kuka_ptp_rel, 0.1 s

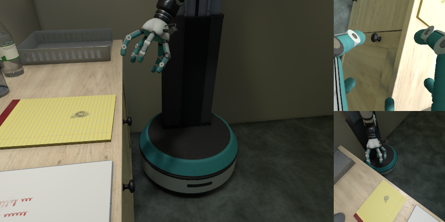R joints 41 64 136 7 -59 76, 336 -275 854, 40 -49 -77, -59 -79 19, 120, tips 0 -67 147, 64 -21 147, 40 56 146, -40 56 146, -64 -21 147. Torso joints 853. Camera 1121 -310 1174, -82 13 -56, 15 99 1

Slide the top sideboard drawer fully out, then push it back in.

PTP_REL {A1 -4.29, A2 -0.07, A3 -2.80, A4 5.97, A5 2.47, A6 -3.70}
GRIP(107.3)
SET_thumb({thumb_x 0.0, thumb_y 1.6, thumb_z 0.1})
SET_index({index_x -2.9, index_y 0.4, index_z 0.0})
SET_middle({middle_x -2.8, middle_y -3.2, middle_z 0.0})
SET_ring({ring_x 2.0, ring_y -3.2, ring_z 0.0})
SET_little({little_x 2.9, little_y 0.4, little_z 0.0})
